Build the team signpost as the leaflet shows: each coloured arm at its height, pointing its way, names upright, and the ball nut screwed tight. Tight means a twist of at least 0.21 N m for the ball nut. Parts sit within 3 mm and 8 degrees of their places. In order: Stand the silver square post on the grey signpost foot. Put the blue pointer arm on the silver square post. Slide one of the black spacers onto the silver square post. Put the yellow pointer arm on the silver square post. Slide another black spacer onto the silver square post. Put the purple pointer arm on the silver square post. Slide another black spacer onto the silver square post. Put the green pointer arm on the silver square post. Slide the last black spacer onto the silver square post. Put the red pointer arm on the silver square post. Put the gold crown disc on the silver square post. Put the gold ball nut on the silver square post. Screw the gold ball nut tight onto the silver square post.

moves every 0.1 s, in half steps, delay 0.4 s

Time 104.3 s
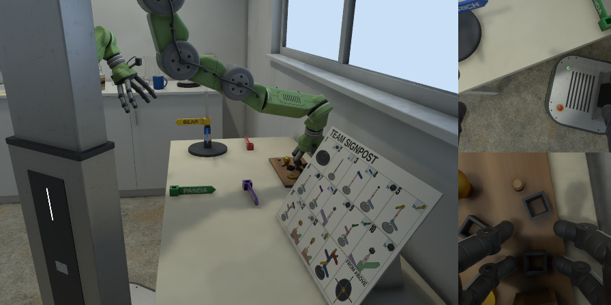C520 R573628559501594534600500495033t519475647i518525647m482523646r482476647e504544512 L421573577550586488473503404126t518574647i518426647m482426647r482574647e362552521

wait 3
R498486499
R496468502499500497500r500503500
R484444516497500493500
R464430532496498491500r500504499e448502502
R444424551494498490500e439504505
R432424564494498490500
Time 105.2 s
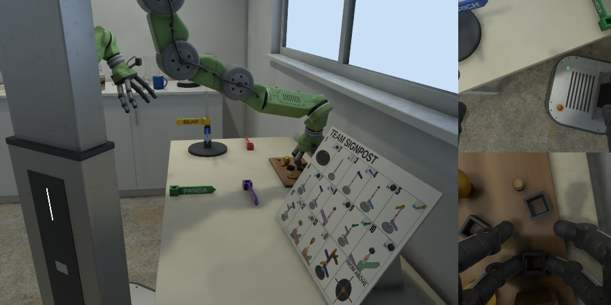C520 R573628559501594534600501495033t519475647i518525647m482517646r482481647e503544512 L421573577550586488473503404126t518574647i518426647m482426647r482574647e362552521

R426428570495498492500
R422430572497498493500
R423430571498498496500
R422430568498498496500
R421428567
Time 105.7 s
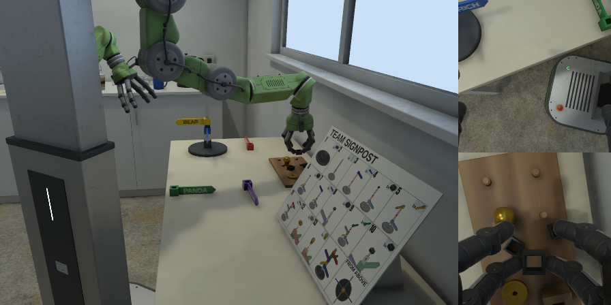C520 R563610569509595531600492496033t519475647i518525647m482516646r482481647e490544513 L421573577550586488473503404126t518574647i518426647m482426647r482574647e362552521

R418428567499498497500
R417430565
R415432561498498499500
R414430558
R412432557501496503500e485480529
